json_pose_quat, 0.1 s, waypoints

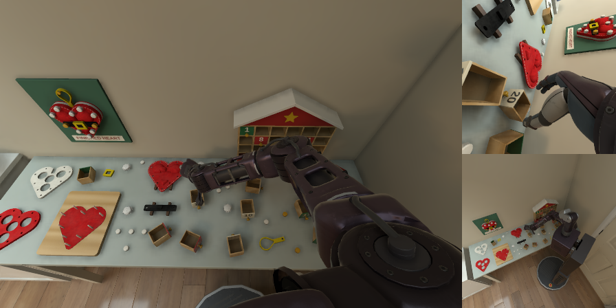R 566 -102 858, 39 -42 -82, 73 68 0, 60, tips 12 3 105, 20 76 106, 5 76 105, -8 34 55, -18 33 50. Base. Head -26 52. Camera 119 -35 1522, 56 -27 -79, -44 -90 0
{"arm": {"position": [0.566, -0.102, 0.858], "rotation": [0.276, 0.382, 0.874, -0.118], "gripper": 0.060, "thumb": [0.012, 0.003, 0.105], "index": [0.020, 0.076, 0.106], "middle": [0.005, 0.076, 0.105], "ring": [-0.008, 0.034, 0.055], "little": [-0.018, 0.033, 0.050]}, "base": [0.000, 0.000, 0.000], "head": [-0.451, 0.902]}

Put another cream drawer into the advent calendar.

{"arm": {"position": [0.566, -0.102, 0.828], "rotation": [0.278, 0.376, 0.876, -0.120], "gripper": 0.061, "thumb": [0.012, 0.002, 0.105], "middle": [0.005, 0.076, 0.106], "ring": [-0.008, 0.034, 0.054]}, "head": [-0.449, 0.901]}
